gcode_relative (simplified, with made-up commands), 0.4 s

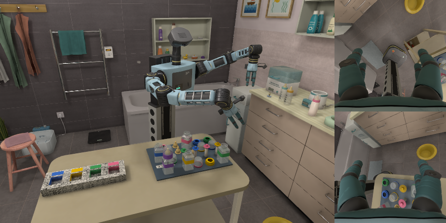R 590 -83 261, -11 73 -68, 85 -29 -44, 112, tips 19 -66 131, 19 66 131, -19 66 131, -19 -66 131. L 428 365 319, 0 0 -100, 52 -86 0, 112, tips 19 66 131, 19 -66 131, -19 -66 131, -19 66 131. Base. Camera 1119 -1019 757, -68 60 -42, 66 75 0

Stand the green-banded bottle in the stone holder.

T1 G91 G1 X12.7 Y-49.8 Z30.4 A-27.4 B-5.5 C10.5 S111.7
T2 G91 G1 X-0.2 Y0.4 Z-0.1
